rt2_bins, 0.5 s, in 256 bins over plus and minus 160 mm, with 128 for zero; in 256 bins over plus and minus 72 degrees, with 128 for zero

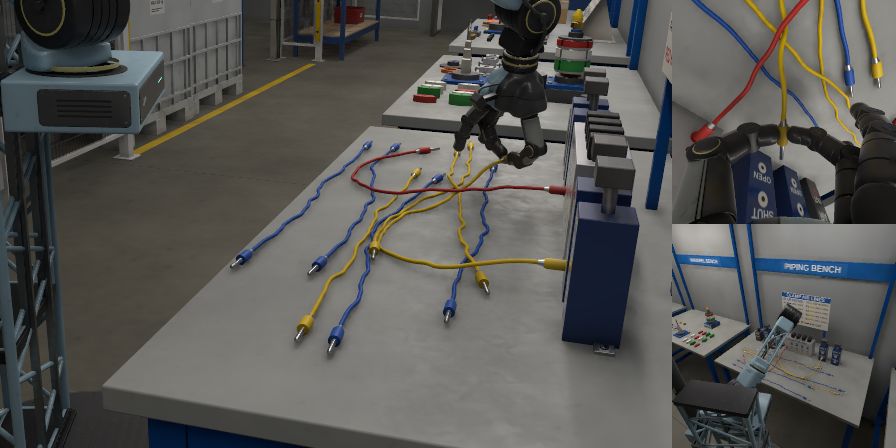R 803 21 911, 4 24 -97, -48 86 19, 7, tips 0 -17 158, 30 95 176, 0 13 160, -30 94 176. Base. Camera 368 -1426 1293, 9 94 -33, 100 -8 4

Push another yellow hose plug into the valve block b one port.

0 112 71 126 132 135 72 255 128 129 128 128 128 128 128 126 128 128 128 128 128 128 128
